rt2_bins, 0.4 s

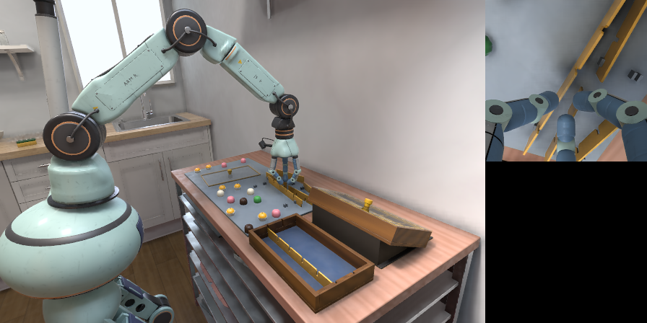R 541 -109 61, -1 0 -100, 99 -14 -1, 16, tips 0 -17 146, 14 8 146, -14 8 146. Base. Camera 28 -789 425, 44 84 -32, 87 -48 -8

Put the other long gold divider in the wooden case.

0 129 128 120 128 128 128 226 128 128 128 128 128 128 128 128 128 128 128 128
